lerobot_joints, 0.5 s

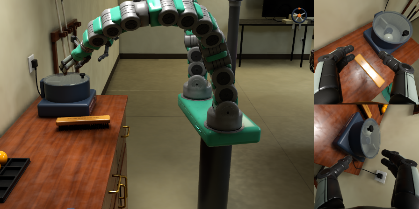R joints 21 3 17 27 26 16 -84, 605 -270 260, 60 56 -57, 49 31 81, 69, tips 0 -44 146, 12 43 147, -12 43 146. L joints -12 7 16 19 7 18 31, 726 119 279, 47 -53 -71, -74 -67 0, 58, tips 0 38 145, 12 -37 146, -12 -37 147. Camera 671 1742 693, -18 -92 -34, -98 19 0
{"right_j1.pos": 20.7, "right_j2.pos": 2.6, "right_j3.pos": 16.9, "right_j4.pos": 27.2, "right_j5.pos": 26.1, "right_j6.pos": 15.7, "right_j7.pos": -83.9, "right_grip.pos": 55, "right_thumb_x.pos": 0.0, "right_thumb_y.pos": -43.8, "right_thumb_z.pos": 145.7, "right_index_x.pos": 11.5, "right_index_y.pos": 42.6, "right_index_z.pos": 147.0, "right_middle_x.pos": -11.5, "right_middle_y.pos": 42.8, "right_middle_z.pos": 146.4, "left_j1.pos": -12.3, "left_j2.pos": 6.6, "left_j3.pos": 16.2, "left_j4.pos": 18.8, "left_j5.pos": 7.1, "left_j6.pos": 17.7, "left_j7.pos": 31.3, "left_grip.pos": 46, "left_thumb_x.pos": 0.0, "left_thumb_y.pos": 38.0, "left_thumb_z.pos": 145.4, "left_index_x.pos": 11.5, "left_index_y.pos": -37.1, "left_index_z.pos": 146.3, "left_middle_x.pos": -11.5, "left_middle_y.pos": -36.6, "left_middle_z.pos": 146.5}

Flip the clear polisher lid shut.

{"right_j1.pos": 21.3, "right_j2.pos": 2.5, "right_j3.pos": 16.7, "right_j4.pos": 26.8, "right_j5.pos": 25.9, "right_j6.pos": 16.6, "right_j7.pos": -83.1, "right_grip.pos": 56, "right_thumb_x.pos": 0.0, "right_thumb_y.pos": -44.2, "right_thumb_z.pos": 145.7, "right_index_x.pos": 11.5, "right_index_y.pos": 43.0, "right_index_z.pos": 147.0, "right_middle_x.pos": -11.5, "right_middle_y.pos": 43.2, "right_middle_z.pos": 146.4, "left_j1.pos": -12.3, "left_j2.pos": 6.6, "left_j3.pos": 16.1, "left_j4.pos": 18.9, "left_j5.pos": 7.1, "left_j6.pos": 17.7, "left_j7.pos": 31.3, "left_grip.pos": 46, "left_thumb_x.pos": 0.0, "left_thumb_y.pos": 38.2, "left_thumb_z.pos": 145.4, "left_index_x.pos": 11.5, "left_index_y.pos": -37.5, "left_index_z.pos": 146.4, "left_middle_x.pos": -11.5, "left_middle_y.pos": -36.2, "left_middle_z.pos": 146.5}
